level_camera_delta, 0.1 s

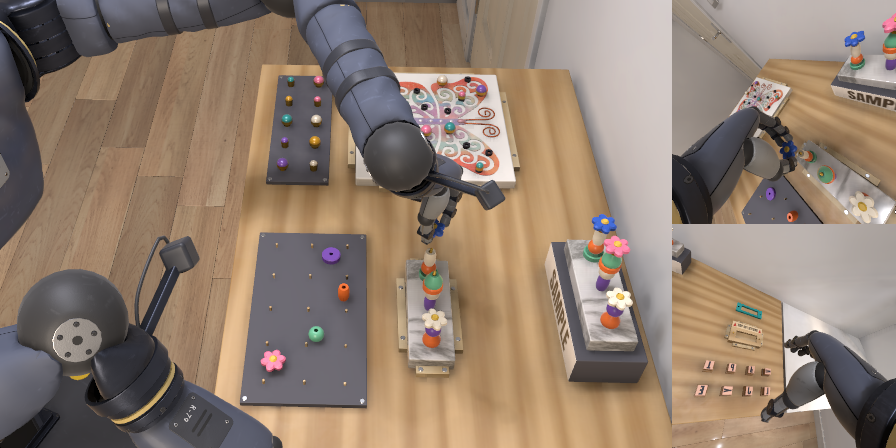R -78 647 299, 0 100 0, 91 0 -41, 96, tips 15 -12 123, 21 106 124, 4 106 125, -13 107 122, -28 104 102. L 131 769 718, 0 100 0, -48 0 -88, 23, tips 16 -26 125, 24 -64 126, 6 -65 125, -10 -43 56, -22 -42 51. Camera 890, 0 73 68, 100 0 0

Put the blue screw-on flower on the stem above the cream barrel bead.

R500500500 L501500501500500500485t501489497i499508498m500504499r500500500l500500500
